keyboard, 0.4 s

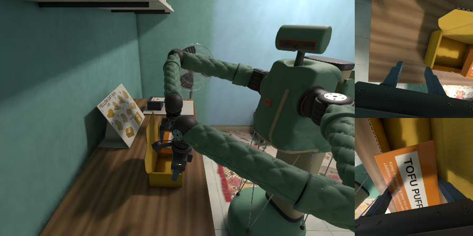R -24 564 881, -3 100 1, -100 -3 6, 98. L -8 518 600, -16 97 18, 6 -17 98, 50. Base. Camera 689, 0 44 90, 100 0 0

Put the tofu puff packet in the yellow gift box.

R> a17 f18 s67 x6
